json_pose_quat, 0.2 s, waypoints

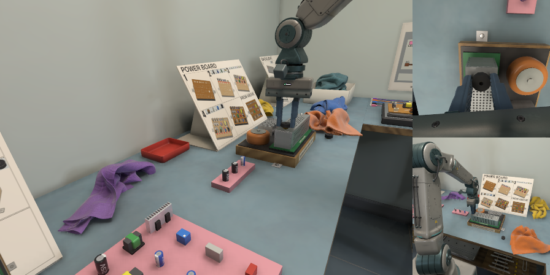R 496 30 912, 0 1 -100, 99 12 0, 25. Base. Camera 309 660 1105, 56 -76 -35, -81 -58 -4
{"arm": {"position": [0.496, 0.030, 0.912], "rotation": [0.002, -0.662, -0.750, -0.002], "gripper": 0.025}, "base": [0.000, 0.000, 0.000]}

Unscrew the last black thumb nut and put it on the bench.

{"arm": {"position": [0.495, 0.029, 0.912], "rotation": [-0.002, -0.449, -0.893, -0.003], "gripper": 0.016}}
